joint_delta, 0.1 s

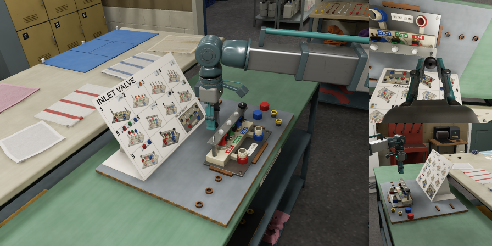R joints -20 97 108 108 0 -97 -169, 680 225 179, 0 -1 -100, -14 99 0, 28. Torso joints 632. Camera 289 938 709, 48 -69 -54, -85 -52 -9

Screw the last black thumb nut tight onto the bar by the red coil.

R499483499499501518496489
